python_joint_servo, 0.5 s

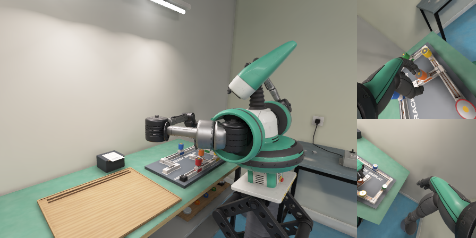R joints 130 88 -62 111 -81 112 -156, 328 -400 1266, 0 0 -100, 100 0 0, 96, tips 15 -12 123, 21 106 124, 4 106 125, -13 107 122, -28 104 102. L joints 96 27 -91 106 96 -53 -14, 398 -92 944, 0 0 -100, -1 100 0, 43, tips 15 -20 124, 24 -77 126, 7 -78 127, -10 -40 66, -22 -39 60. Torso joints 238. Base. Camera -232 833 1351, 64 -74 -21, -75 -66 3
right.servo_j([2.265, 1.540, -1.078, 1.929, -1.416, 1.954, -2.721])
right.gripper.move(0.096)
right.move_thumb(0.015, -0.012, 0.123)
right.move_index(0.021, 0.106, 0.124)
right.move_middle(0.004, 0.106, 0.125)
right.move_ring(-0.013, 0.107, 0.122)
right.move_little(-0.028, 0.104, 0.102)
left.servo_j([1.676, 0.474, -1.589, 1.850, 1.684, -0.918, -0.237])
left.gripper.move(0.043)
left.move_thumb(0.015, -0.020, 0.124)
left.move_index(0.024, -0.077, 0.126)
left.move_middle(0.007, -0.078, 0.127)
left.move_ring(-0.010, -0.040, 0.066)
left.move_little(-0.022, -0.039, 0.060)
torso.move(0.238)
base.move(0.000, 0.000, 0.000)

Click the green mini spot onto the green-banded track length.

right.servo_j([2.264, 1.540, -1.079, 1.930, -1.416, 1.951, -2.721])
left.servo_j([1.756, 0.494, -1.512, 1.951, 1.723, -0.993, -0.123])
left.gripper.move(0.070)
left.move_thumb(0.015, -0.004, 0.124)
left.move_index(0.024, -0.089, 0.125)
left.move_middle(0.007, -0.090, 0.125)
left.move_little(-0.021, -0.040, 0.059)
